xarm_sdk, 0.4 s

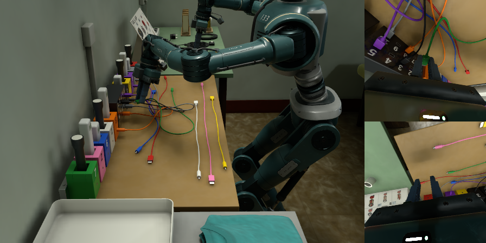R 402 -317 180, 21 3 -98, -15 99 -1, 26. L 562 162 97, 24 24 -94, -71 70 0, 16. Base. Camera 216 1451 638, 13 -89 -43, -99 -14 -2
right.set_servo_cartesian([401.5, -317.2, 180.5, -179.7, 12.4, -171.3])
right.set_gripper_position(197)
left.set_servo_cartesian([562.1, 162.1, 97.5, -179.7, 20.2, -134.4])
left.set_gripper_position(122)
base.move(0.0, 0.0, 0.0)

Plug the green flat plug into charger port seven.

left.set_servo_cartesian([567.4, 165.9, 70.0, -179.8, 20.2, -151.1])
left.set_gripper_position(0)
base.move(0.0, 0.2, 0.0)
